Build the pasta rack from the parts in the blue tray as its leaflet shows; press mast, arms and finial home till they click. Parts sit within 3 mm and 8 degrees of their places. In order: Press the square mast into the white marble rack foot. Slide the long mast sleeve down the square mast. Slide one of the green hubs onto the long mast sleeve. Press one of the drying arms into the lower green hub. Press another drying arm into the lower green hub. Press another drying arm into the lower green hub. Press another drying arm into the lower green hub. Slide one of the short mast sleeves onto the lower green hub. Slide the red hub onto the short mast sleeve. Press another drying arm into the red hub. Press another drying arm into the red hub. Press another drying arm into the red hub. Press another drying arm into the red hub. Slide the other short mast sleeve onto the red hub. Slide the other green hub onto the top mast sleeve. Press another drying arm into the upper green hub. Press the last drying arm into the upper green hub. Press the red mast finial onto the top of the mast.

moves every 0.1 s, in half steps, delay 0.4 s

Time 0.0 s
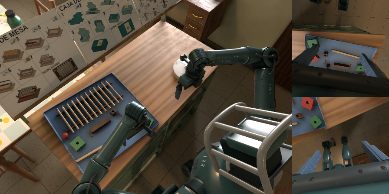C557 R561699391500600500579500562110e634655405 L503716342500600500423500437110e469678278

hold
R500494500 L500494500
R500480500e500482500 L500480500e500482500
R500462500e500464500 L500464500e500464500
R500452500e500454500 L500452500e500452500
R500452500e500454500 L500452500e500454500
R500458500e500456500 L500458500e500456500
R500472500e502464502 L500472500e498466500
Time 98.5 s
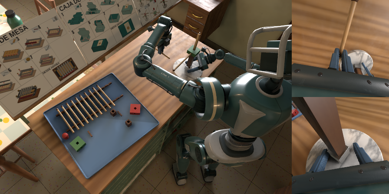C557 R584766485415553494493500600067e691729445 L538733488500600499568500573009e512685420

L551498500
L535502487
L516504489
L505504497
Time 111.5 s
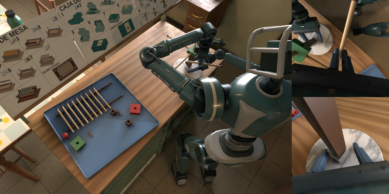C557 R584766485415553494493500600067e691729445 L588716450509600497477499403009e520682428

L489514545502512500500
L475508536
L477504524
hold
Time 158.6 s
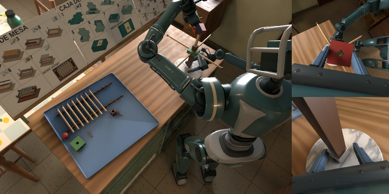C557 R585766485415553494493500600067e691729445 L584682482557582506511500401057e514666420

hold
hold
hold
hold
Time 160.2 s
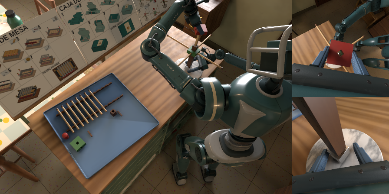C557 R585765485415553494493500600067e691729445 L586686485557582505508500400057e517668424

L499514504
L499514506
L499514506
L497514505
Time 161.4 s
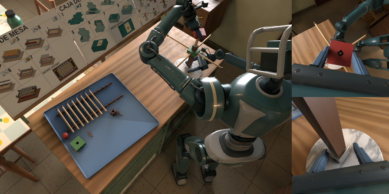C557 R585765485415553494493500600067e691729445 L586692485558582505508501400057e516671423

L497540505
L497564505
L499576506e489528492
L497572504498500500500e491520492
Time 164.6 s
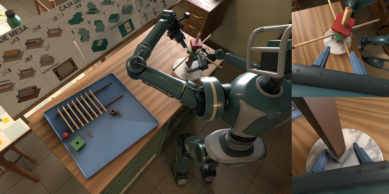C557 R585766485415553494493500600067e691729445 L562705475548586519536500407049e501676402

L391552435485444511500
L391552435484446509500
L391550435484446507500e506510420
L391550435484444507500e511510427
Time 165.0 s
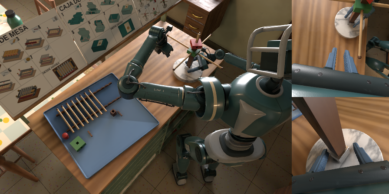C557 R585766485415553494493500600067e691729445 L539715461530591529569500428020e495679378

Re498506498 L391550433485444505500e513510435
L391550431483446503500e517502444
L391550431484444501500e513498454
L393550432482444500500e511496464
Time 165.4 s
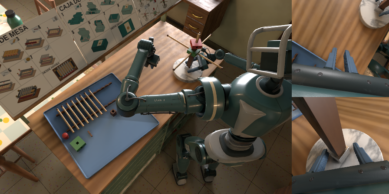C557 R584766485415553494493500600067e691729445 L517725446513595528592500460020e495681359

L395550432482444498500e507498473
L396550430482446496500e506498481
L396550430484446497500e502498490
L397550435485446495500e498498502
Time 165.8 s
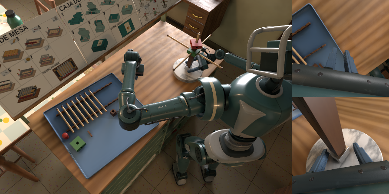C557 R585765485415553494493500600067e691729445 L495734431501598520600499499020e498681347

L401550444487450495500e493500517
L415554467491462496500e485502534
L430554492493474496500e484504548
L451546511e486504552
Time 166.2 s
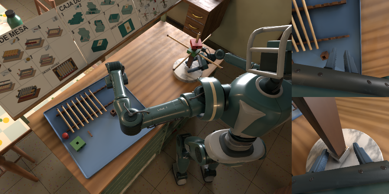C557 R585765485415553494493500600067e691729445 L473744416498600508592499538020e500681343

L468534518498496500500e492504541
L485520515e498502522
L494510509500500502500e499502506
hold
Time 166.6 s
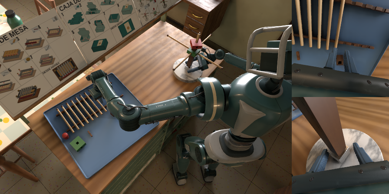C557 R585765485415553494493500600067e691729445 L457753407500600501579499562020e497681349

hold
L499502504
hold
hold
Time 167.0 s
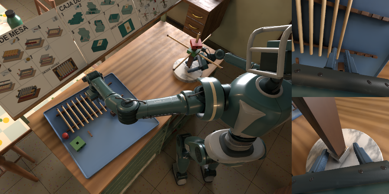C557 R585765485415553494493500600067e691729445 L451759409500600500576500565020e496682355

L501502504
hold
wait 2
L490516510
L482528517
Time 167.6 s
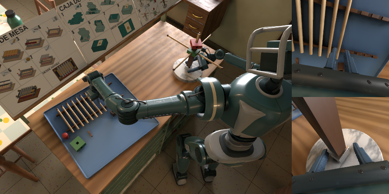C557 R585765485415553494493500600067e691729445 L452759409500600500576500565020e496682354

L480540520
L482544517500498500500
L487542512
L495536507
L497522504
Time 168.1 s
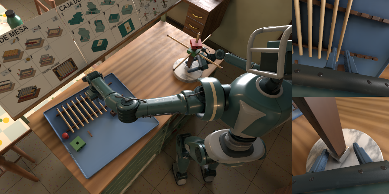C557 R585765485415553494493500600067e691729445 L450761410500600500576500565020e495682357

L500510502
hold
L499502504498500500480
hold
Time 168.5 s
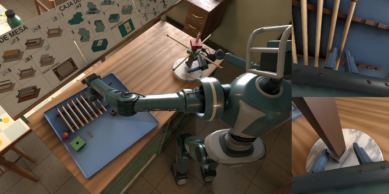C557 R585765485415553494493500600067e691729445 L448769412500600500576500565020e495683364

hold
L499504504500500500500
hold
hold
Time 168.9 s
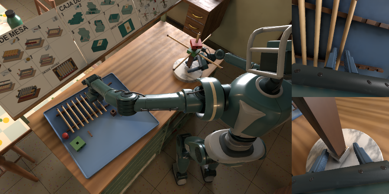C557 R585765485415553494493500600067e691729445 L448770412500600500576500565015e495684364

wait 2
L504488499
L512468492
L525442487
L539424487500496500500
L558420505498490500500
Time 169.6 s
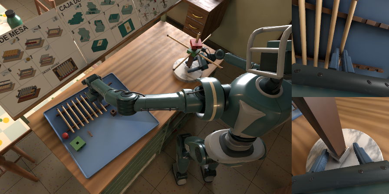C557 R585765485415553494493500600067e691729445 L448770412500600500576500565009e495684365

L573428531498484498500e507500467
L588444558498478498500e501502494
L597456574498474498500e495502517
L602460583498472498500e491500535
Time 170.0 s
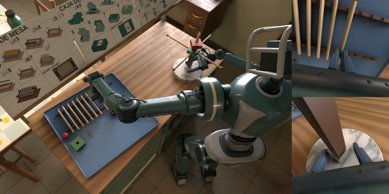C557 R585765485415553494493500600067e691729445 L452761410500600500576500565009e496681354

L602462583498472498500e489502547
L600460583498472500500
L600462581498472500500
L600462583500470500500
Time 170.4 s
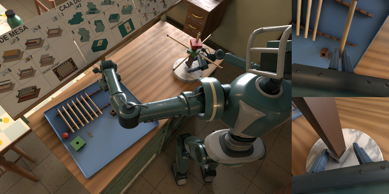C557 R585765485415553494493500600067e691729445 L470746419500600500565500576009e497681351

L600462583500470498500
L600460583500472498500
L598462581498472500500e509488596
L598462581498470500500e516480603
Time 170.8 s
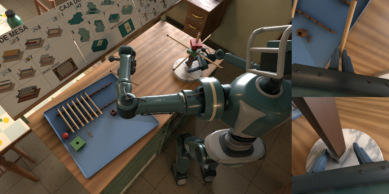C557 R584765485415553494493500600067e691729445 L489738433500600500550501586009e495681362

L598462583500470500500
L598462583500472500500
L600462583500472500500
L598462581500472498500
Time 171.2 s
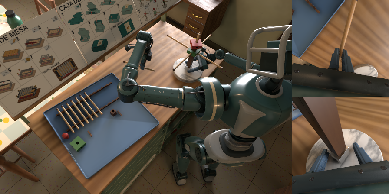C557 R585765485415553494493500600067e691729445 L510729450500600500532500595009e495680381

L597464578500474498500
L591474563500478500500
L581484545500486500500
L564494525
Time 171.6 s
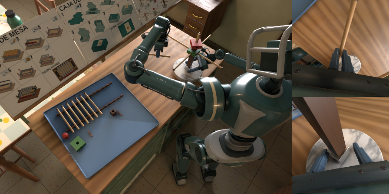C557 R584765485415553494493500600067e691729445 L533719468500600499509501600009e501676403

L544500513
L523504507
L507504505
hold
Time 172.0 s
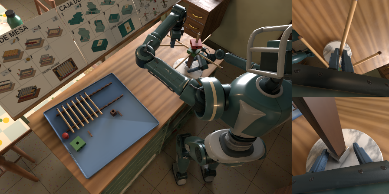C557 R585765485415553494493500600067e691729445 L552713481500600499493500600009e513672420

hold
hold
hold
L497504505
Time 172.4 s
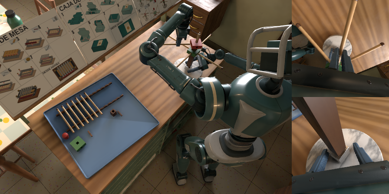C557 R585765485415553494493500600067e691729445 L559713482500600500493500600009e516672423

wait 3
L499504504500498500500
L503504507
L507504507e505494505
L511504506498498500500e507490505
L511502506e507494505
L509504506
L507504505
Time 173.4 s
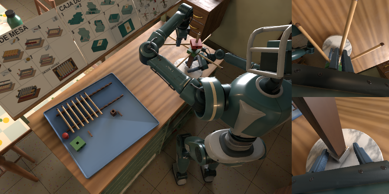C557 R585765485415553494493500600067e691729445 L559713482500600500492500600009e516672423

L509504504
L509504504
L509504506
L509504506
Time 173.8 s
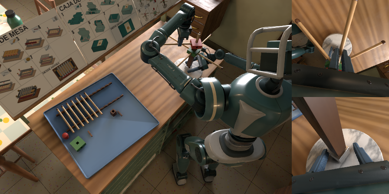C557 R585765485415553494493500600067e691729445 L561713482500600500491500600009e517671425

L509504506
L509502506
L509502506
L513504505
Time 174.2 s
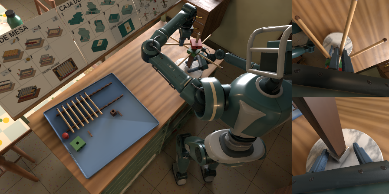C557 R585765485415553494493500600067e691729445 L563713482500600500491500600009e518671426

L517504505
L501504506500500500500
hold
hold
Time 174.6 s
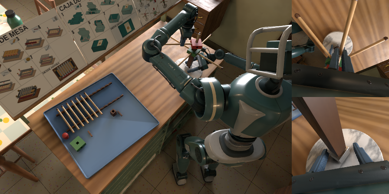C557 R584765485415553494493500600067e691729445 L565713483500600499491500600009e519670426

L499504504500500498500
hold
hold
L509502506
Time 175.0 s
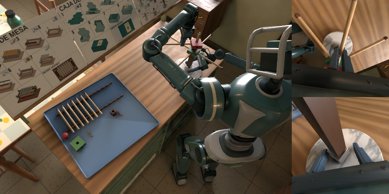C557 R585765485415553494493500600067e691729445 L565713483499600500491500600009e519670427

L515502507
L515504507
L513504507
L503504505
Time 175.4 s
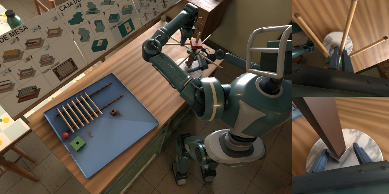C557 R585765485415553494493500600067e691729445 L565713483499600500491500600009e519671426

L495504503
L495502505
L495502505
hold
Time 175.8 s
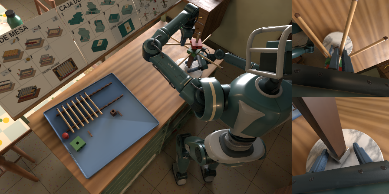C557 R584765485415553494493500600067e691729445 L565713483498600500491500600009e520670427

hold
hold
hold
L495504503
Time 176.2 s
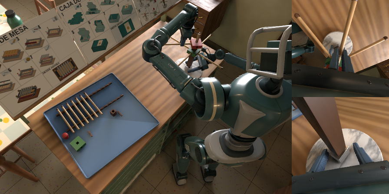C557 R585765485415553494493500600067e691729445 L565713483500600500491500600009e519671426

hold
hold
L495502505498500500513
L497502504
hold
L499504504
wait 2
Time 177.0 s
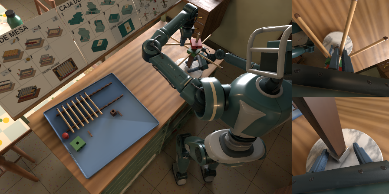C557 R585765485415553494493500600067e691729445 L564713483500600500491500600009e519671426

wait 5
L501504504
hold
hold
L497504505
L495502505
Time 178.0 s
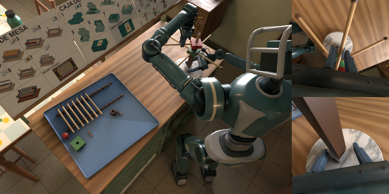C557 R585765485415553494493500600067e691729445 L564713482500600500491500600022e519671426

L489488504
L481472502500502498500
L467464493500510498500
L451470478500520498500
